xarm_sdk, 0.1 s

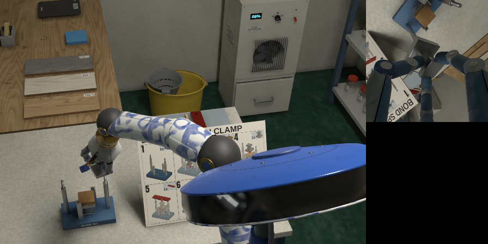R 613 38 275, 42 -7 -91, 88 -20 42, 27, tips 0 -13 145, 21 11 146, -25 13 145. Base. Camera -369 606 1362, 57 -51 -64, -66 -75 2
arm.set_servo_cartesian([612.9, 37.6, 275.0, 154.9, -1.0, 77.8])
arm.set_gripper_position(162)
arm.move_thumb(0.0, -13.2, 144.7)
arm.move_index(20.6, 10.9, 145.5)
arm.move_middle(-24.8, 13.2, 145.4)
base.move(0.0, 0.0, 0.0)

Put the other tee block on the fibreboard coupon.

arm.set_servo_cartesian([643.0, 63.0, 238.8, 154.1, -0.3, 66.3])
arm.set_gripper_position(72)
arm.move_thumb(1.0, -8.3, 142.7)
arm.move_index(-10.4, 6.0, 128.6)
arm.move_middle(5.4, 6.1, 129.5)
base.move(0.1, 0.2, 0.0)
